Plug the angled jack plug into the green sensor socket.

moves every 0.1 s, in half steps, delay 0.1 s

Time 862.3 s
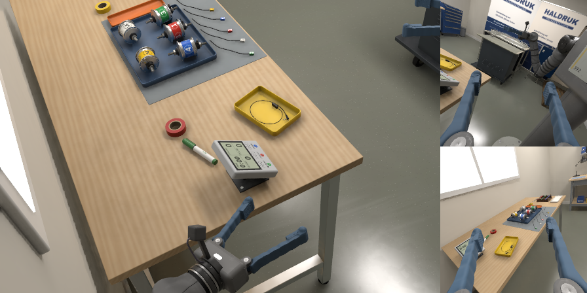C548 R591684506410507544544505590124e671745430 L502701380572509569569477431124e503723272

hold
R492508500503496497500 L500502508500498500500
R476518500508490491500 L501504523500496497500
R456532501513480485500 L504506538500494494500
R441542501519474479492 L504510552501492493492
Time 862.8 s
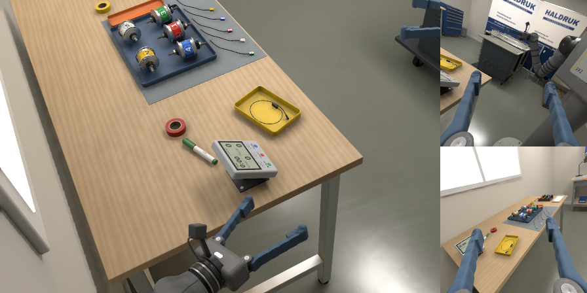C548 R588687506409509540540500592124e672744432 L503702383571508570570477432124e503724273

R432550501521470476500 L505512561501490493500
R431554500523468475492 L505512563502488491492
R431554500521466473500 L507512565501488490500
R431554500521466473492 L507512565501488490491
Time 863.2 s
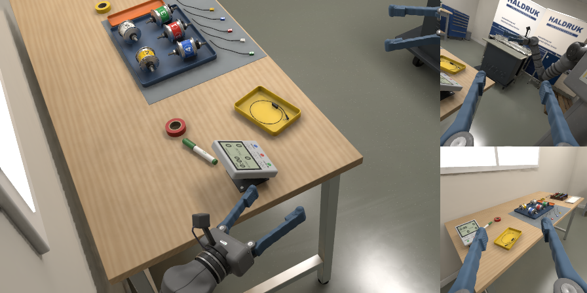C548 R577695506405518525522484596108e674739439 L503703393567504574572474436108e505728280

R429554501523468475500 L507512565501488490500
R431554500523468475491e497456567 L504512565501488490492
R432554501524468473500e491452570 L504512565500488492500
R435554501522468472492 L504512565500486492492
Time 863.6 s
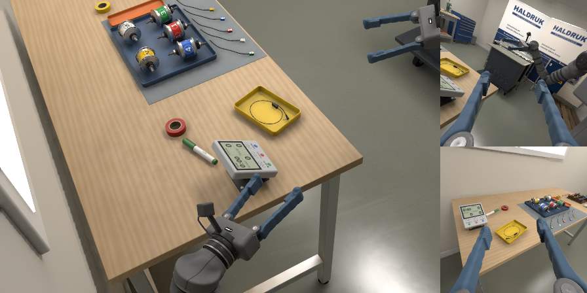C548 R565704506405530510500470595091e674732450 L504705403563500578574470440091e507732286

R435554501523468475500 L507512565500486492500
R435554501523468475492 L507514565501486490492
R436554502523466475500 L504514565502488491500
R439554502522466472492 L504514565501488490492
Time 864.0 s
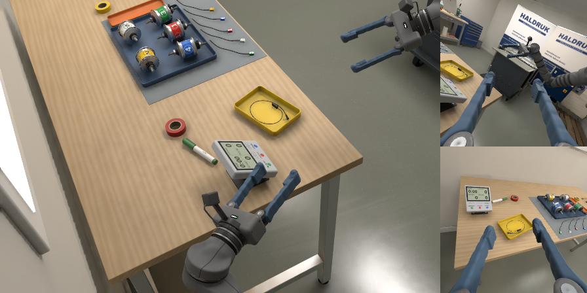C548 R554712506410543497478460589075e671723463 L505707414557497582577466445075e510736293

R442552502522468472500 L504514565501486490500
R444552503524468473492 L505512563501486490491e530524545
R445552502523468475500 L505512563501486490500
R446552503523468475491 L504514565501486490492
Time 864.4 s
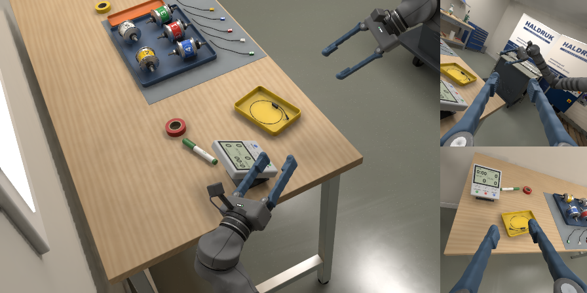C548 R544721507419557487455454577059e664712474 L506710425551493586578462451058e514739301

R448550504523468475500 L504514565501486490500
R451550504524468473492 L505514563501486490492
R451550504524468473500 L505514563501486490500
R452548503524468473492 L505516563499484489492
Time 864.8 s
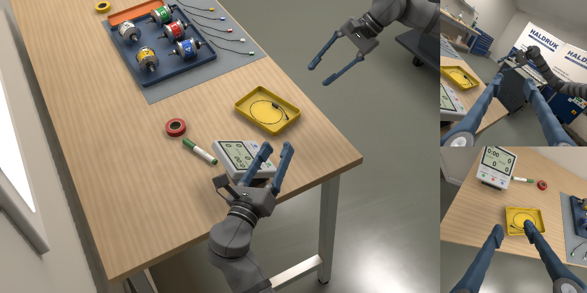C548 R536730507431570481435453560042e652705481 L507712435544490589579458456042e518742308

R455548503524468473500 L504516565499484489500
R458546502524468473492 L504518565501484487492
R459546504524468473500 L504516565501484487500
R460544502523468475492 L505516563501482487491
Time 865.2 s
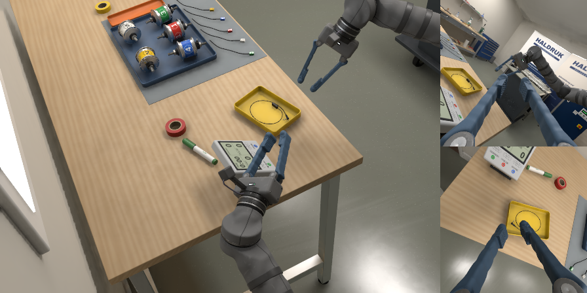C548 R528739508449583480418458538020e637701485 L507715447534486593579452463020e524744315

R462544504523466475500 L504518562501482487500
R465544503524466473500 L504518562501482487500
R468544503524468473500 L502520558501482487500
R470542503524468473500 L502518555501480487500e553512542
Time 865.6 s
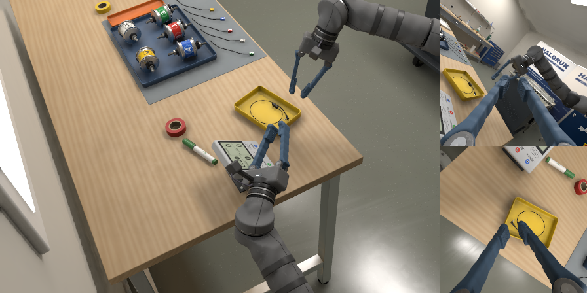C548 R523745508463591482408466519018e622697485 L508717456526484595579447470017e530745322

R475540504525468474500 L503520551501480484500
R478540504525466474500 L501518547501480484500
R480538504524468473500 L501520541501482484500
R482538502524468473500 L501518535502482486500
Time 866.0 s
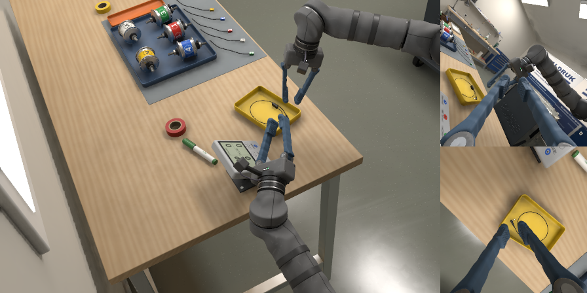C548 R519752509479597489402479498018e609693484 L508720464514482597577440478017e539747329

R486534504523470475500 L500518530501482487500
R489530503521470476500e441474485 L501518523501482487500e536506513
R492532503516478482500e454476489 L501516517501486490500e523504507
R492538503511486488500e467488489 L502518513e511502502
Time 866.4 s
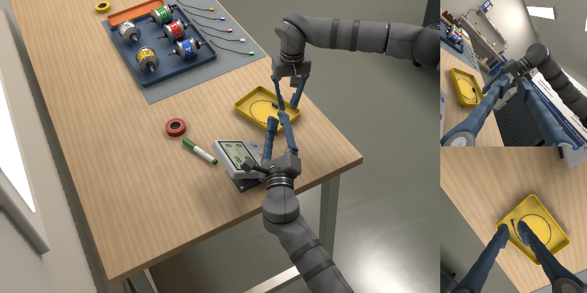C548 R516757509494600498402494480018e599690481 L508723468503480598574435484017e545748331

R495536503 L500516508500496497500
hold
hold
hold
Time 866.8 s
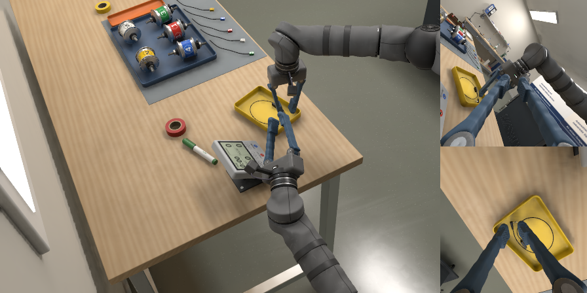C548 R516762509496600501403497477018e596690480 L508725469502480598574434486017e546748332

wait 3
R499504501500498500500
R499508501
R499512501
R500514500
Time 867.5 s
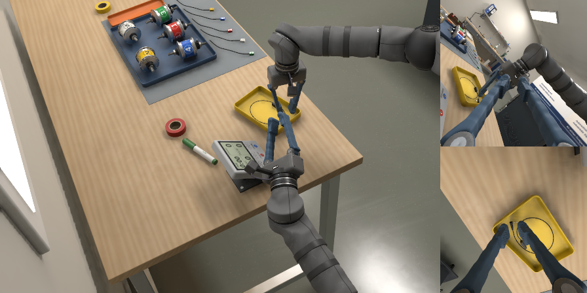C548 R516763510496600501403497477018e596690480 L508725469502480598574434486017e546748332

R500516500
R500516500
R500516500
R500514500
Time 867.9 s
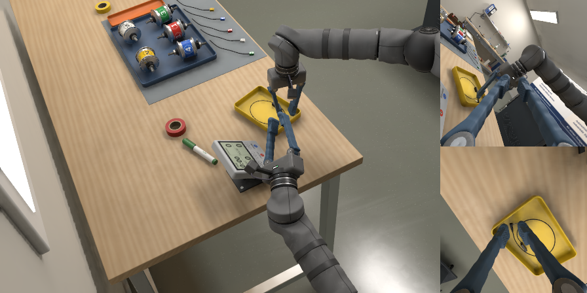C548 R516765510496600501403497476018e596691479 L508725469502480598574434486017e546748332

R500514500
R500512500
R500510500
R499508501
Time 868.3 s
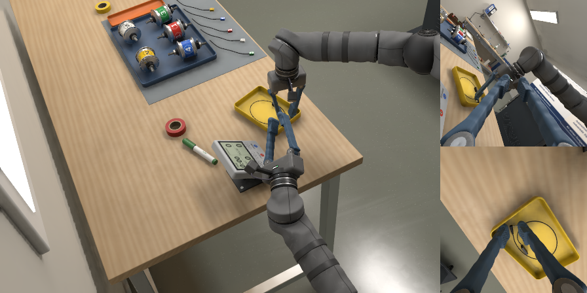C548 R516767509496600501403497476018e595692479 L508725469502480598574434486017e546748332

R499508501
R500508500
R500508500
R500508500
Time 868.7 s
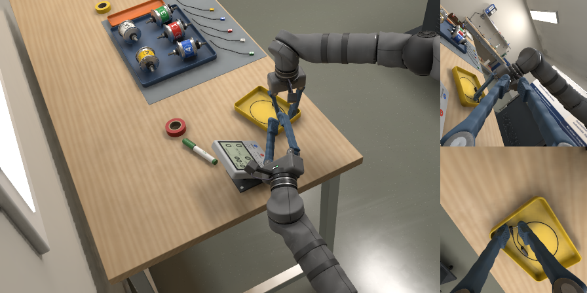C548 R516769510496600501403497476018e595693478 L508725469502480598574434486017e546748332

R500506500
R500508500
R500500500
hold
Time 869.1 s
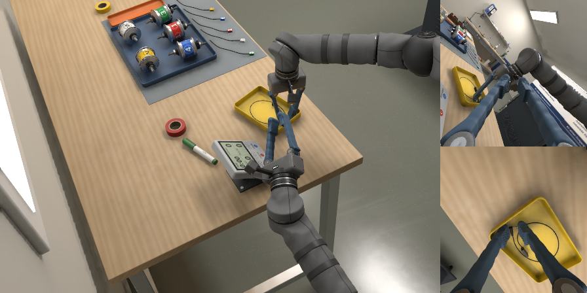C548 R516769510496600501403496476017e595693478 L508725469502480598574434486017e546748332

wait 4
R500502500
R500504500500500500482
hold
hold
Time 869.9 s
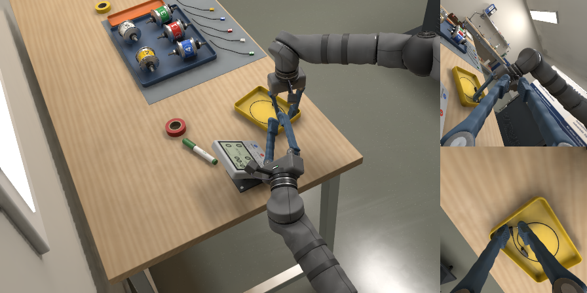C548 R515769510496600501403496476018e595693478 L508725469502480598574434486017e546748332

hold
hold
hold
hold
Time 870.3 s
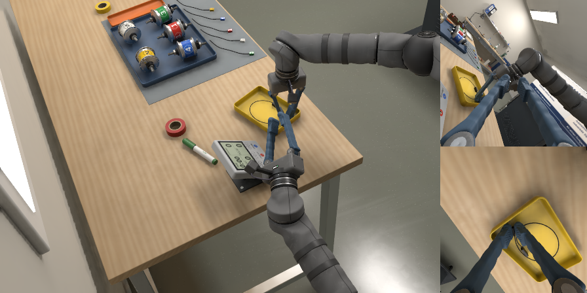C548 R516769510496600501403496476004e595693479 L508725469502480598574434486017e546748332

hold
R499490499
R500474497500502500500
R498464496493510502500
R498458496485520502500
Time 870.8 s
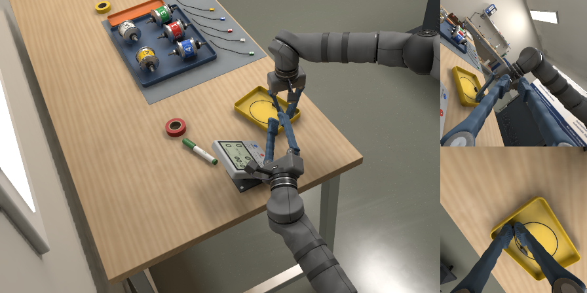C548 R515766509496600500403496478004e596691479 L508725469502480598574434486017e546748332

R496460496477528501500
R495460493473532500500
R494460492472536502500
R494458492472536502500
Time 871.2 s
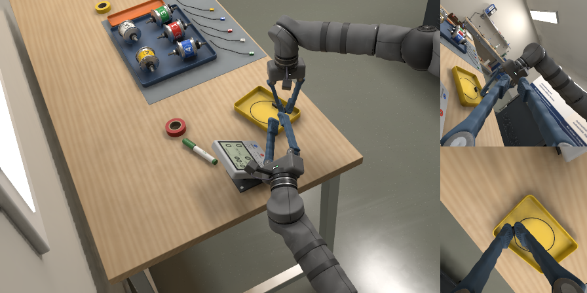C548 R515759508494599487400493495004e593688479 L508725469501480598574434486017e546748332

R492458491472538502500
R492458491472536502500
R492460491472538502500
R492460491470538503500
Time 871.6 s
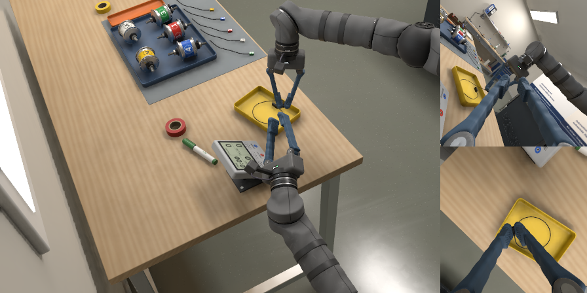C548 R514752507489596474402493518004e591685478 L508725469501480598574434486017e546748332

R491460489470538503500
R490458491470536503500
R488458489470536503500
R488458489472536502500
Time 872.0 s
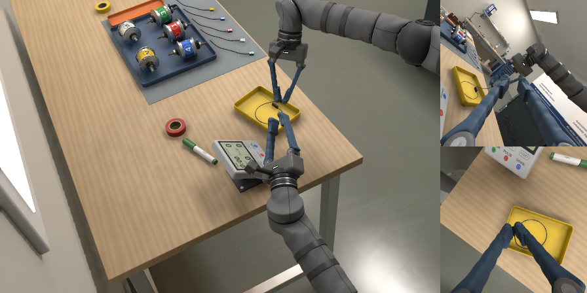C548 R512746505480590461408497539004e590684478 L508725469502480598574434486017e546748332

R488460487472536502500
R488460489472538502500
R487460488470538503500
R488460489470538503500
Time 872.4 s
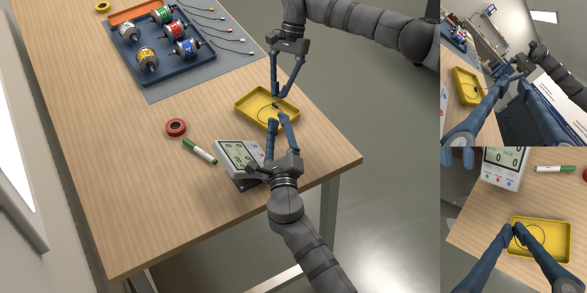C548 R510739503470583453418504557004e593684480 L508725469502480598574434486017e546748332

R487460488470536503500
R487460488470536503500
R485460490470538503500e537532509
R487462488473536503500e537536506
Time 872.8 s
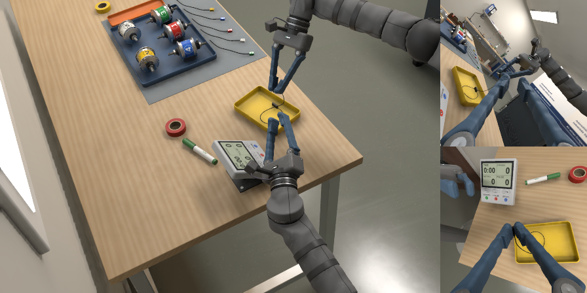C548 R507732501457573447434515573004e598687482 L508725469502480598574434486017e546748332

R490472494479526503500 Le477498487
Le453494477
R497494497 Le436488470
Le435484471
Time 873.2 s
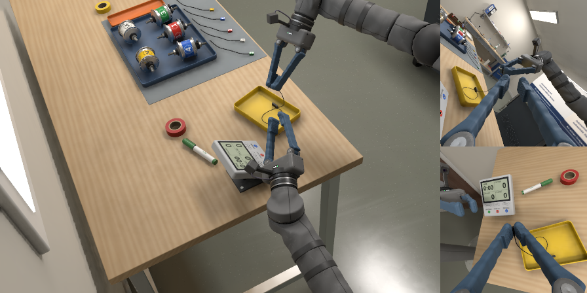C548 R506729500452569446440519578004e601691482 L508725469501480598574434486017e540747329

Le438482474
Le444482479
Le449482482
Le455482487
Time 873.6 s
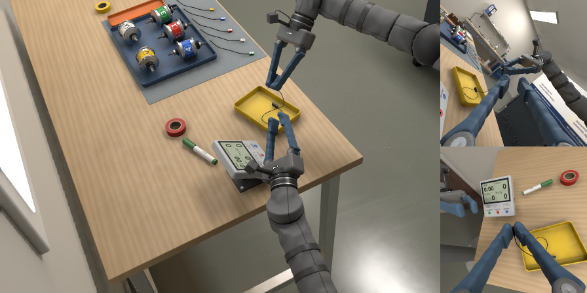C548 R506729500452569446440519578004e601691482 L508725469501480598574434486017e530744325

Le461482490
Le465484491
R499496499497504500500 L499502507
R494484495489516501500 L501506525e493488523
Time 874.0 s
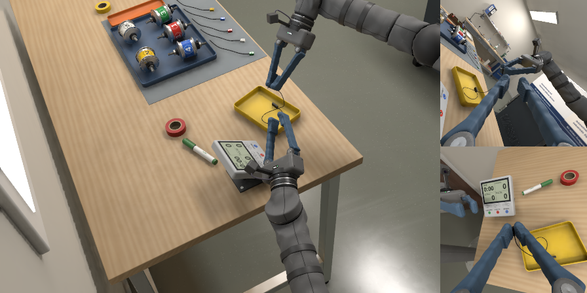C548 R506729500452569446440520578004e601691482 L508725470501480598574434486017e525742324

R490472494480526501500 L503508548
R487464491475534501500 L503510572
R487460491473536503500 L502508582
R487462491475534504500 L501502584
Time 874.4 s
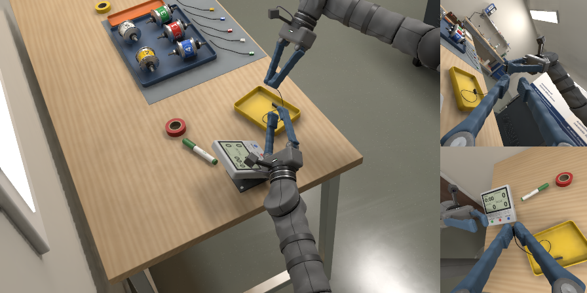C548 R504723499441561447456530584004e607695482 L508727481502480598574434485017e528739334

R488466492478530504500 L501498574
R491474492480524504500 L502496561
R494480495485516502500 L503494545
hold
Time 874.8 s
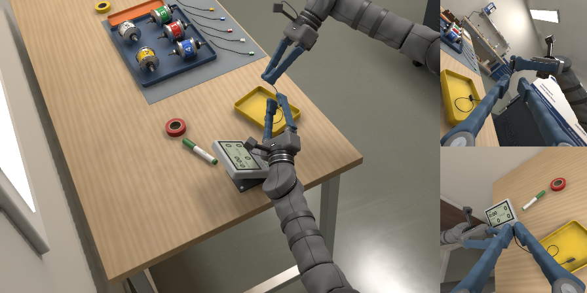C548 R503719498434555449466538586004e611701482 L509726490502480598574434485017e531734346

hold
hold
hold
L501498511
L498498520
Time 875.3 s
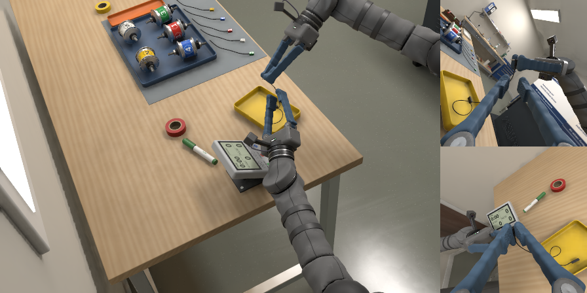C548 R503719498433554449467540586004e612701482 L509726491502480598574434486017e532733348

L499496528500500503500
L499498528
L500496527
L501498523
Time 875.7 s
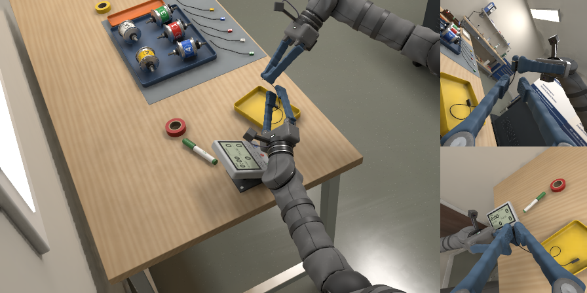C548 R503719498433554449467539586004e611701482 L508725496502480598575435485017e533729353

L501498520499498501500
L501498514
hold
hold
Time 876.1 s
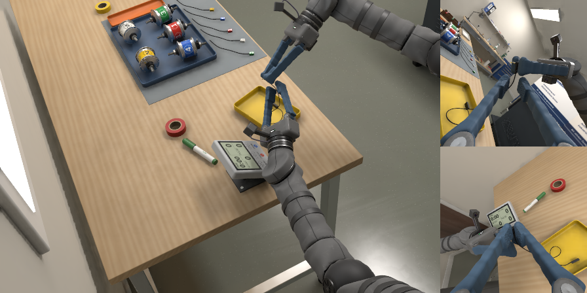C548 R503719498433554449467539586004e611701482 L509725499501480598575435486017e534727356

hold
L500500500500500500483
hold
hold
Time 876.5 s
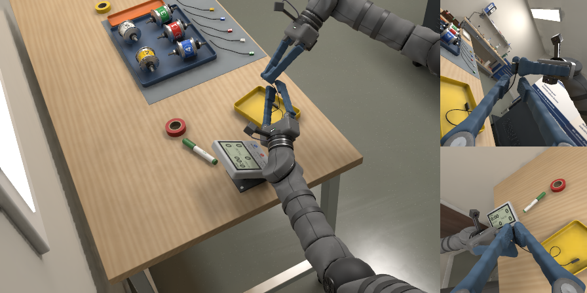C548 R503719498433554449467539586004e611701482 L509725499501481598575435486016e534727356

hold
R500500500500502500511
hold
hold
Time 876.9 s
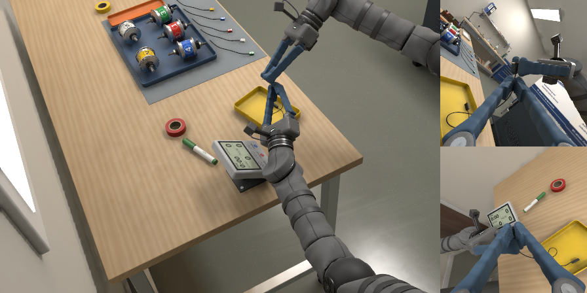C548 R503719498433554449467539586004e612701482 L509725499501481598575435486000e534727356

hold
R500500500501500499500
R500500500507506495500
R499498501515514492500
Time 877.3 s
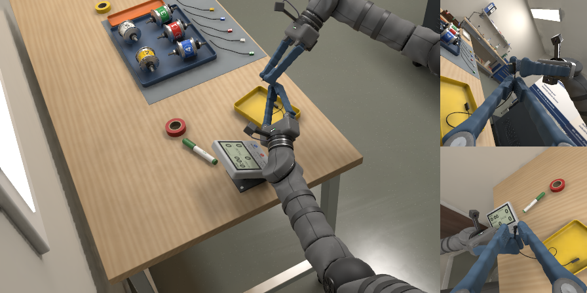C548 R503719498433555450468539586017e612701482 L509725499501481598575435486000e534727356

R499496501524522492500
R499492501529528488500
R500492500533530487500
R500490500535532485500
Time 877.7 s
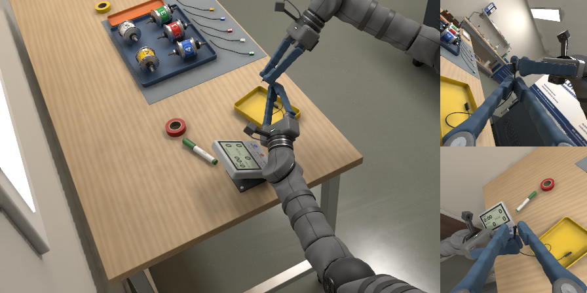C548 R502718498431564466481529594017e618702483 L509725499501481598575435486000e534727356

R500494500535532485500
R499496499535532485500e509494505
R499496499536532487500e500492503
R499498499536532487500
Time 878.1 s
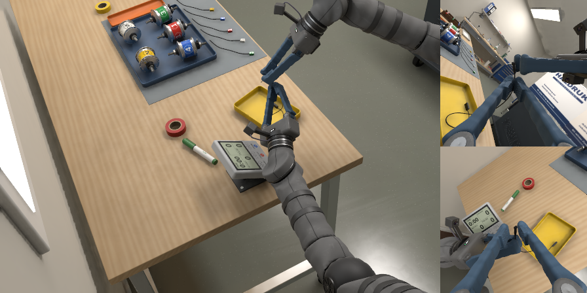C548 R502717498433574492500511599017e620701484 L509725499501481598575435486000e534727356

R499498499535532485500
R497500497535532485500e482460511
R497500497535532485500e475444516
R499500499535532485500e471430517
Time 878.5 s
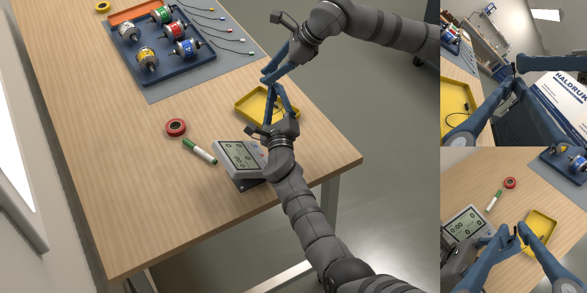C548 R502717497441578519518490598017e618696485 L509725499501481598575435486000e534727356

R499500499535532485500e464414516
R497500497533530487500e457388515
R497502497533530487500e448362510
R500502500532530485500e435350498
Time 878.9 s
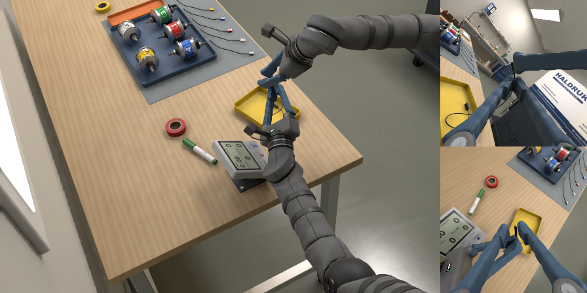C548 R501717496452576543533470589017e611680488 L509725499501480598575435486000e534727356

R504502504530530487500e430364486
R505502507526526489500e431390476
R505500507519518490500e448428478
Re468460485
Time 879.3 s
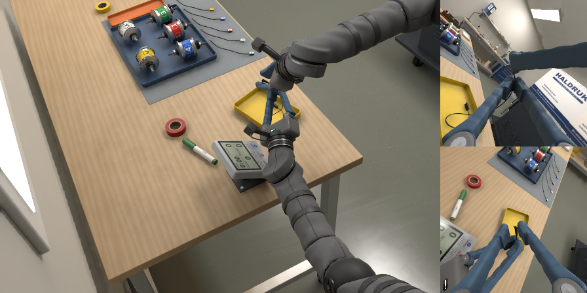C548 R501718497465570562544453577017e600661485 L509725499501480598575435486000e534727356

hold
hold
hold
hold
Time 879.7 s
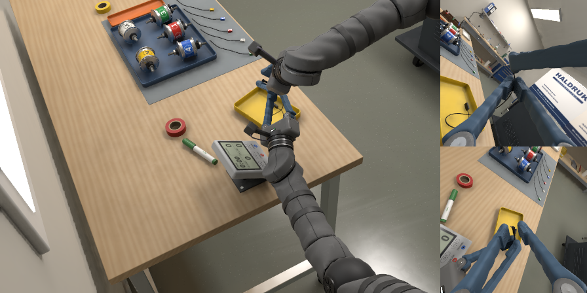C548 R501717497468569565545450574017e599659484 L509725499501481598575435486000e534727356

hold
hold
hold
hold
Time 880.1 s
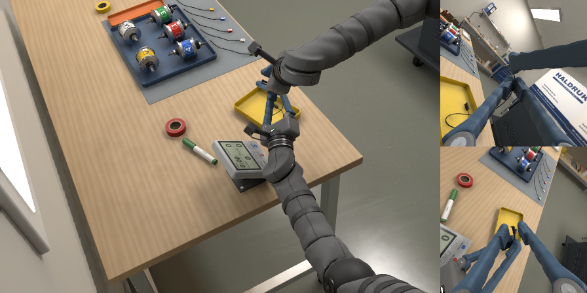C548 R501717497468569565545450574017e599659484 L509725499501481598575435486000e534727356

hold
hold
hold
hold
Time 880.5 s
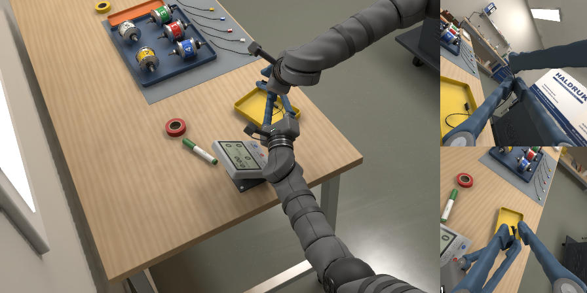C548 R501717497468569565545450574017e599659484 L509725499501481598575435486000e534727356

hold
hold
hold
hold
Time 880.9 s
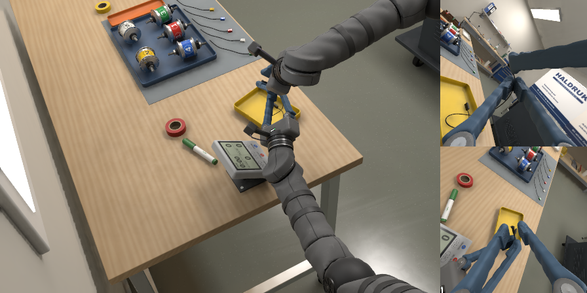C548 R501718497468569565545450574017e599659484 L509725499501481598575435486000e534727356

hold
hold
hold
hold
